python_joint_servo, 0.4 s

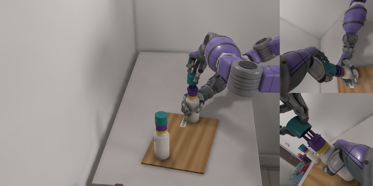R joints 81 35 -82 84 8 14 133, 552 53 78, -16 97 -19, 99 16 1, 17, tips 15 27 122, 21 65 123, 5 52 123, -12 58 118. L joints 131 35 -96 105 76 -53 6, 557 14 218, 30 14 -94, -42 91 0, 38, tips 16 -19 124, 24 -73 126, 6 -73 125, -10 -43 56. Torso joints 398. Base. Camera 283 1551 1063, 27 -82 -51, -96 -29 -4
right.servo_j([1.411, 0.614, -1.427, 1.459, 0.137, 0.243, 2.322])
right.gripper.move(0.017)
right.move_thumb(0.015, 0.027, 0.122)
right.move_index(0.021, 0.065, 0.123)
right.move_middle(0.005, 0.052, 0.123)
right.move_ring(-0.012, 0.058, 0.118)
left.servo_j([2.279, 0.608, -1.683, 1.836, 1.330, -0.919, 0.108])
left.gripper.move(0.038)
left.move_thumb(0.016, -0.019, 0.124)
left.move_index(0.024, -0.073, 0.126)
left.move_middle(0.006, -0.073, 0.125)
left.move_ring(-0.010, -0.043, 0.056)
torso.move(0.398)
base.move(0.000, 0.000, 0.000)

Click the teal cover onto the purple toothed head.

right.servo_j([1.414, 0.616, -1.428, 1.462, 0.137, 0.241, 2.323])
right.gripper.move(0.032)
right.move_thumb(0.015, 0.018, 0.123)
right.move_index(0.021, 0.077, 0.124)
right.move_middle(0.005, 0.068, 0.124)
right.move_ring(-0.012, 0.072, 0.120)
left.servo_j([2.252, 0.611, -1.723, 1.852, 1.271, -0.877, 0.142])
left.gripper.move(0.024)
left.move_thumb(0.018, -0.047, 0.117)
left.move_index(0.022, -0.058, 0.122)
left.move_middle(0.005, -0.059, 0.121)
